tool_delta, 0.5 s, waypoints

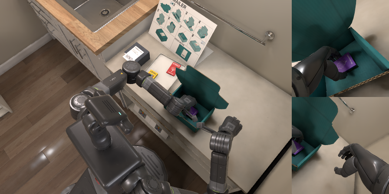R 282 1025 344, 11 98 14, 61 -18 77, 40, tips 15 19 124, 21 75 126, 3 74 125, -13 75 121, -28 77 109. L 140 1174 505, 0 100 -1, -69 -1 -73, 53, tips 15 -13 124, 21 -81 125, 4 -81 125, -13 -81 121, -27 -77 110. Base. Camera 1979, -8 89 45, 100 9 0

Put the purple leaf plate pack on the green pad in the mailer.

R500500500500500500501t500500500i500500500m500500500l500500500 L500500500500500500502t500501500i500498500m500498500r500498500l500498500 B500500500
